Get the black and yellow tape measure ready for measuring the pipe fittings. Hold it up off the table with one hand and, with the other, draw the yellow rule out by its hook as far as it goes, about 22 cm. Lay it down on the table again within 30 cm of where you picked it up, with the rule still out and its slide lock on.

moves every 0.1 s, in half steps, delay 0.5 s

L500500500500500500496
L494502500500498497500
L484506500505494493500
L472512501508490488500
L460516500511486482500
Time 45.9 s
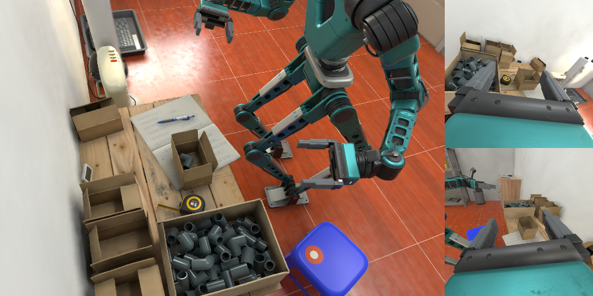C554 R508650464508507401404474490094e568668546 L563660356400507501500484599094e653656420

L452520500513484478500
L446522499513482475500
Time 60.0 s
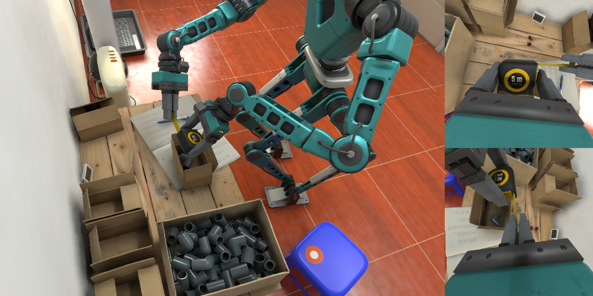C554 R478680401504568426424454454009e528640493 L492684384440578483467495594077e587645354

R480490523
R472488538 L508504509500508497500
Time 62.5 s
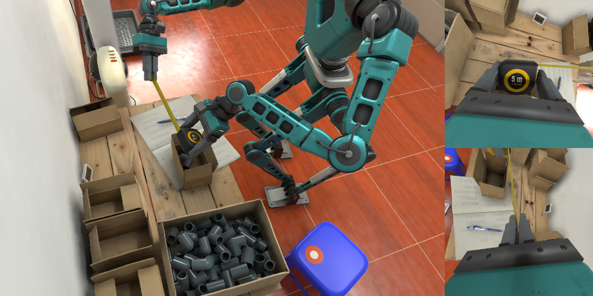C554 R459675436505568426424455453009e521638512 L492684385440578482461492592077e586647355

R499500498
hold
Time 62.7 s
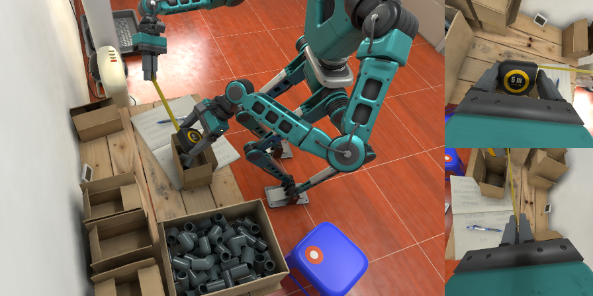C554 R459675436505568426424455453009e521638512 L492684385440578482459490591076e586647355

hold
hold
hold
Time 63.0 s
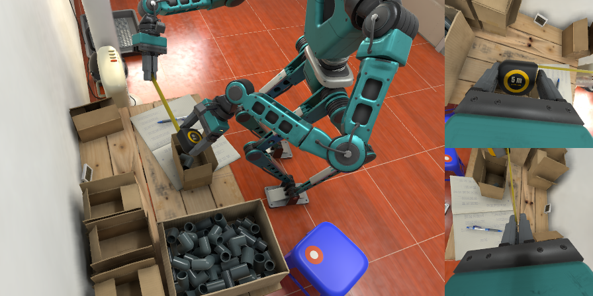C554 R459675436505567426424455454009e521638512 L492684385440578482459490591076e586647355

hold
hold
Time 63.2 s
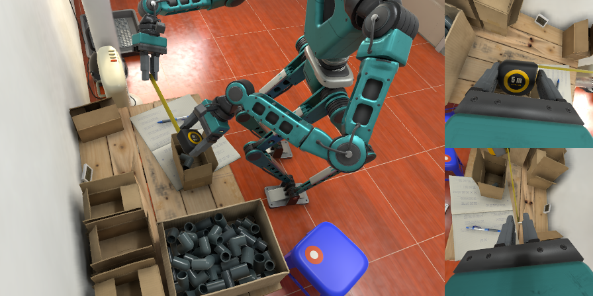C554 R459675436504567426424454454024e521638512 L492684384441578482458489590076e586647355

R499496511
R494488524 L499498498
R489482536 L495500486500500497500
R489478542 L492502467502498493500
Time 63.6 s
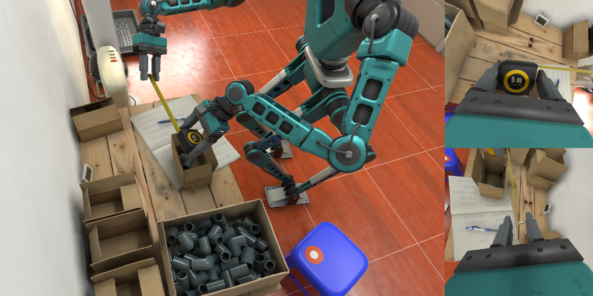C554 R459675436504567426424454454030e521638512 L492684384441578482458489590076e586647355

R490482538 L487502442505494488500
R494486527 L481504424505492482500
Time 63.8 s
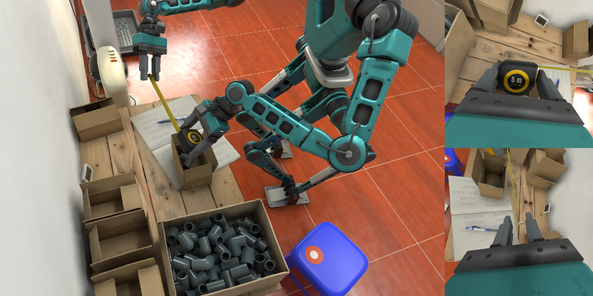C554 R459675436504567426424454454030e521638512 L492684384441578482458489590076e586647355

R496492514 L479516409507492478500
L478528405510492475500
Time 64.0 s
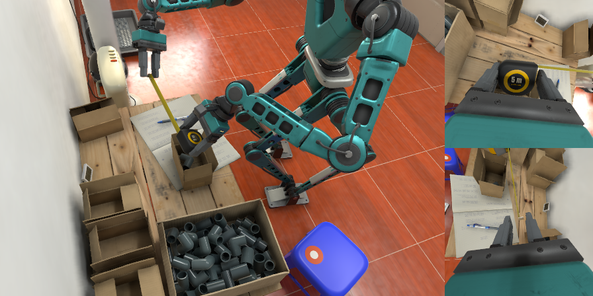C554 R458673439504567426424454455030e521638514 L492684384441579482458489590076e586647355

L482550415510490475500
L486572435509490476500
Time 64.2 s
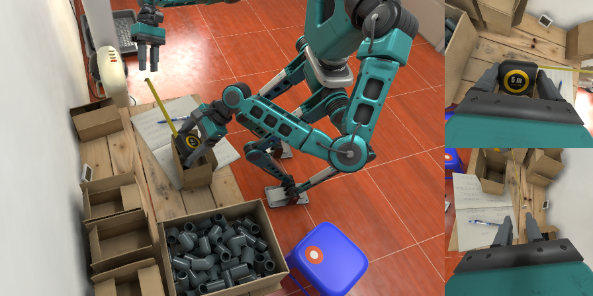C554 R457671444504567426424454455030e521638517 L491685379444581482457490590077e586646354

L493592461507492478500
L500602484505494482500
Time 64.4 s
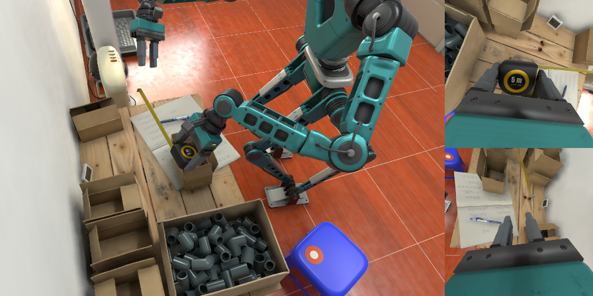C554 R456670447504567426424454454030e520638519 L488686370451586482453491588077e584643353

L504602499504496486500
L504594502502496487500
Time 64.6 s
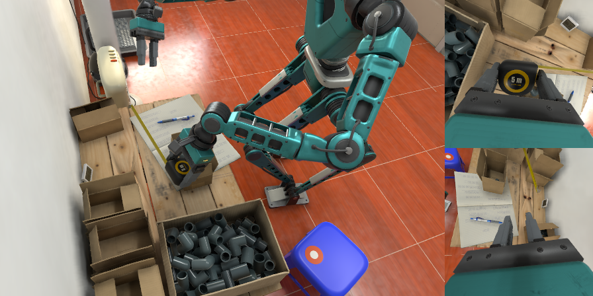C554 R456670447504567426424454454030e520637520 L486690359461591485449492586077e581641352

L503574503502496490500
L503552503502498493500
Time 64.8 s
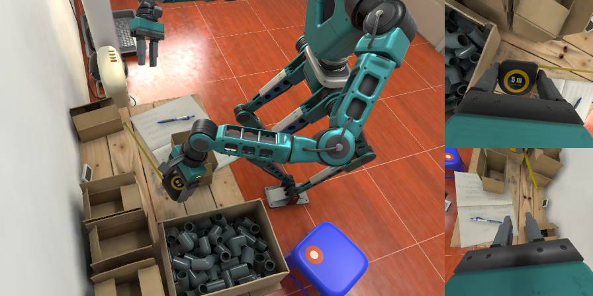C554 R456670447504567426424454454030e520637520 L485699352470594487445494583077e576641355

L501536502500498494500
L501524502
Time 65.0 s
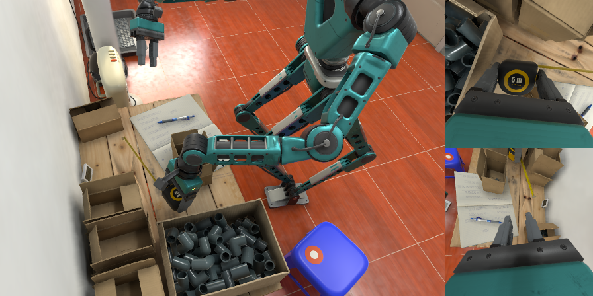C554 R456670447504567426424454454030e520637520 L485711351476597489443495582077e571643359

L501512502500500497500
hold
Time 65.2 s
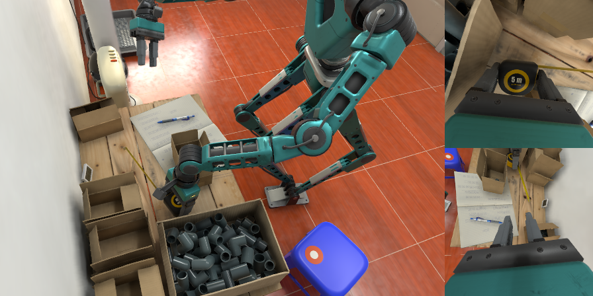C554 R456670447504567426424454454030e520637520 L485722351482598490441497581077e564645367

hold
L500500500
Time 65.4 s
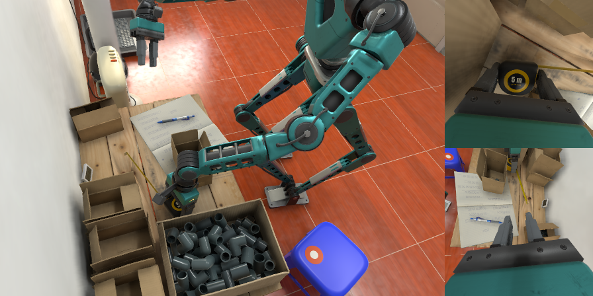C554 R456670447504567426424454454030e520637520 L486726351484598491441498581077e563645368

hold
hold
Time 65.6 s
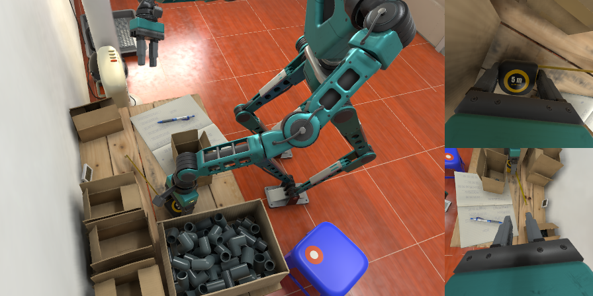C554 R456670447504567426424454454030e520637520 L486728351485598490441499580077e561645371

hold
hold
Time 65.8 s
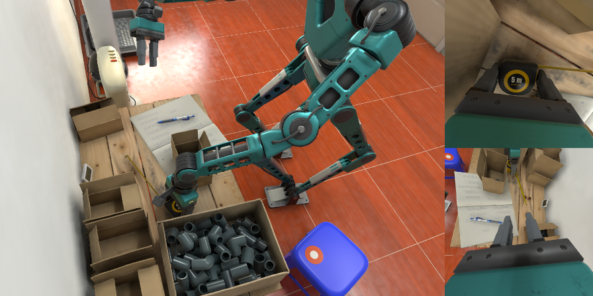C554 R456670447504567426424454454030e520637520 L486728351485598490441499580077e560645371

hold
hold
hold
L500500500500500500514
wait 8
L501492502
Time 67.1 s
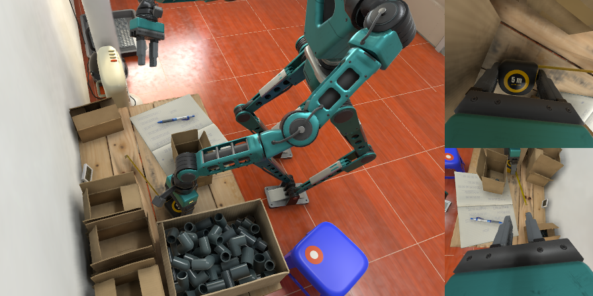C554 R456670447504567426424454454030e520637520 L486728351485598490441499581077e560645371

L503482503
L505466503
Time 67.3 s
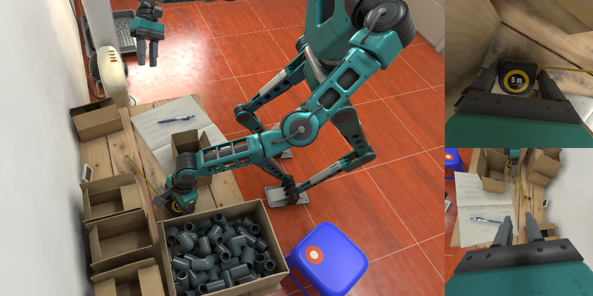C554 R456670447504567426424454454030e520637520 L486728351485598491441499580089e560645371

L507448505
L507432505
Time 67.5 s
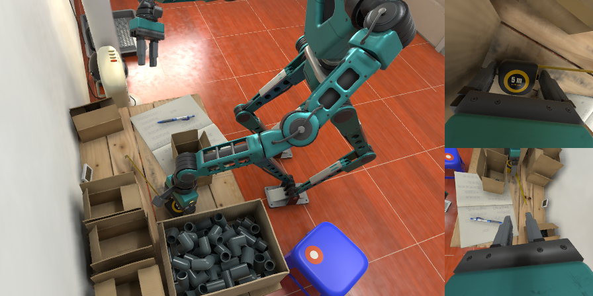C554 R456670447504567426424454454030e520637520 L486728351485598491441499581091e560645371

L508422506
L508424506
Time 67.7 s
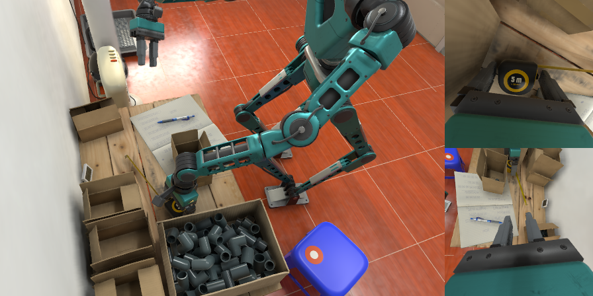C554 R456670447504567426424454454030e520637520 L486727352485598491441499581091e561645371

L508432503
L505448503
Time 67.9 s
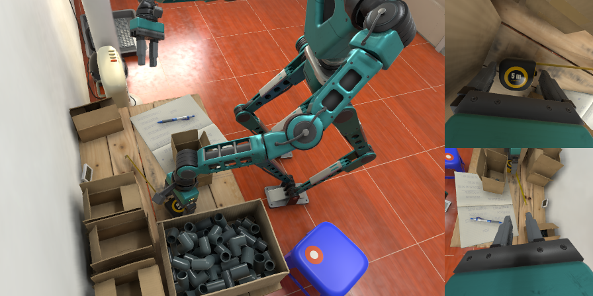C554 R456670447504567426424454454030e520637520 L486724352485598490441499581091e563645368

L504464505
L501480502
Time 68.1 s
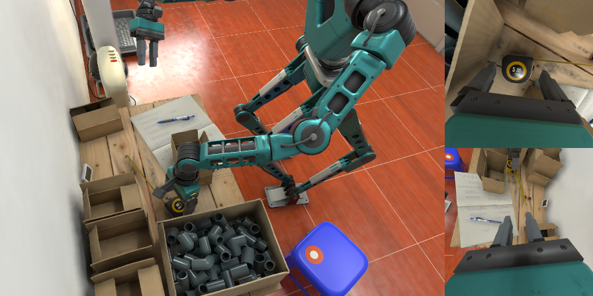C554 R456670447504567426424454454030e520637520 L487716353485598490441499581091e566644364

hold
L500500500
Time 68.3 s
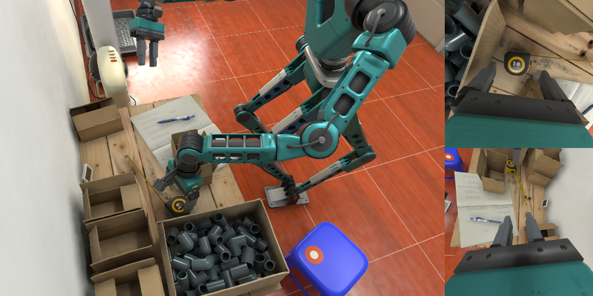C554 R456670447504567426424454454030e520637520 L488707353485598490441499581091e569642360

hold
hold
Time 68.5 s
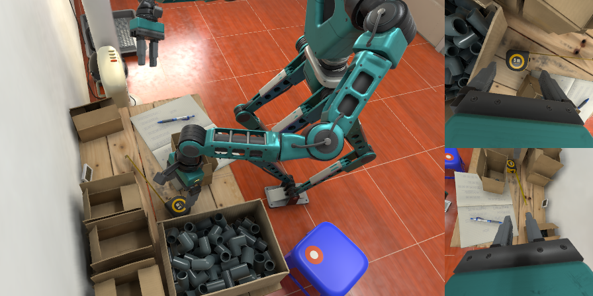C554 R456670447504567426424454454030e520637520 L489701354485598490441499581091e570640358

hold
hold
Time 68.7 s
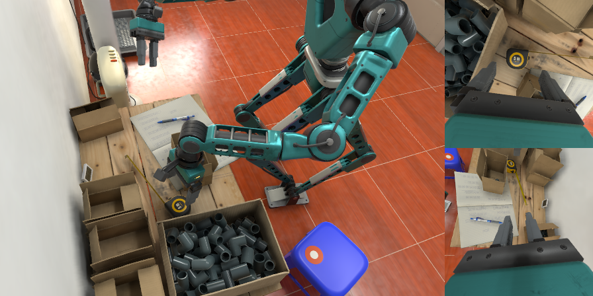C554 R456670447504567426424454454030e520637520 L489699354485598490441499581091e570640357

hold
hold
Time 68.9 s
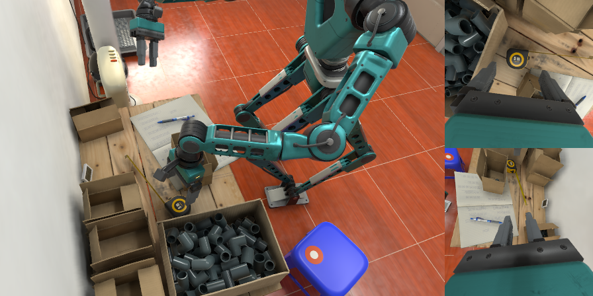C554 R456670447504567426424454454030e520637520 L489698354485598491441499581091e570639357

hold
hold
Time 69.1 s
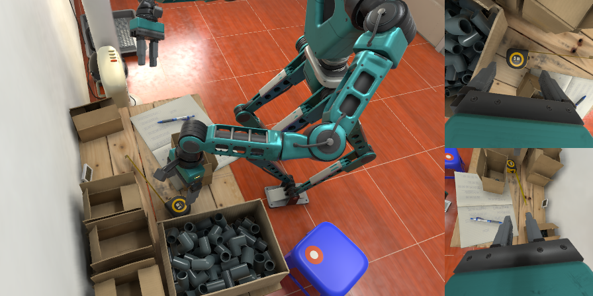C554 R456670447504567426424454454030e520637520 L489698354485598491441499581091e570639357

hold
hold
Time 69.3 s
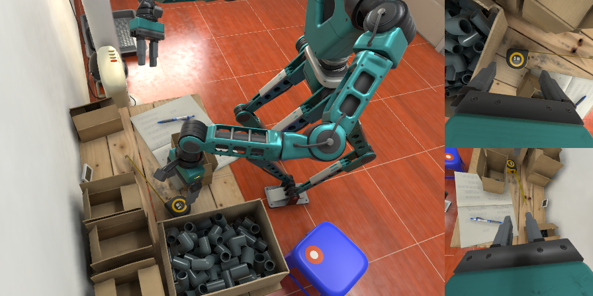C554 R456670447504567426424454454030e520637520 L489698354485598491441499581091e570639357

hold
hold
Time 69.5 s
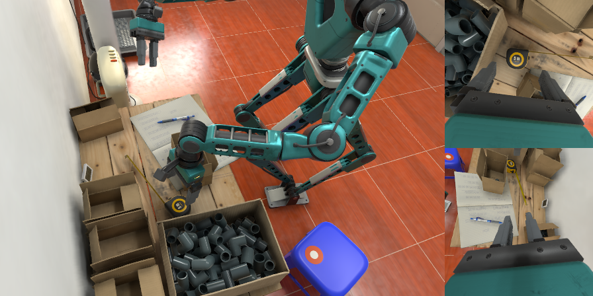C554 R456670447504567426424454454030e520637520 L489698354485598491441499581091e570640357

done
